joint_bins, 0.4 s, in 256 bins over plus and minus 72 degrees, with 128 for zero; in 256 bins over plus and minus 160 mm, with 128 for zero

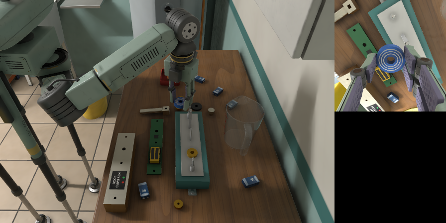R joints 62 112 -67 87 -68 112 -32, 700 -123 177, 0 1 -100, 91 -41 -1, 41. Torso joints 611. Base. Camera 730 -742 702, -9 73 -68, 99 10 -2

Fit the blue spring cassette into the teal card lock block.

121 127 123 120 123 126 80 67 129 128 128 128
